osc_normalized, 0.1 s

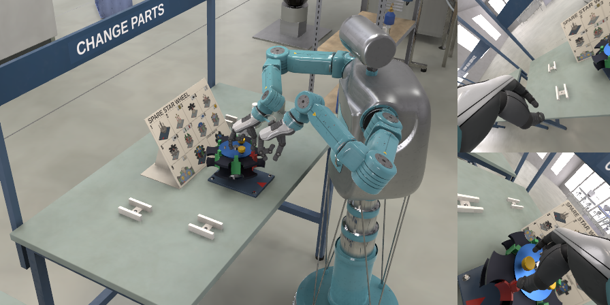R 480 -46 166, 1 0 -100, 100 -5 1, 43, tips 15 7 124, 15 86 126, 6 43 74. L 402 300 347, 0 0 -100, -100 0 0, 6, tips 15 -32 124, 16 -62 125, 6 -44 74. Base. Camera 541 1841 1348, -1 -84 -54, -100 0 1

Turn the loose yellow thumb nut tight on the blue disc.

[-0.002, 0.001, 0.000, 0.000, -0.041, -0.001, 0.10, 0.000, 0.000, 0.000, 0.000, 0.000, 0.000, 0.000, 0.000, 0.000, 0.000, 0.000, 0.000, 0.000, 0.000, 0.000, 0.87, 0.000, 0.000, 0.000, 0.000, 0.000, 0.000, 0.000, 0.000, 0.000, 0.000, 0.000, 0.000]
